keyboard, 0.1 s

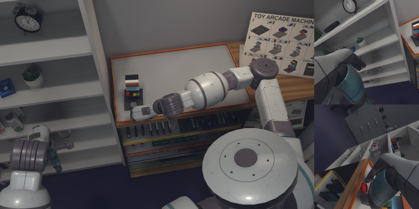R -81 1157 710, -13 84 52, -98 -3 -19, 18, tips 20 31 153, 23 85 155, 9 54 93. L -370 908 405, 0 100 0, 48 0 -88, 119, tips 21 14 152, 30 -130 154, 6 -130 154. Camera 1183, 0 83 55, 100 0 0

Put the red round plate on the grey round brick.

-
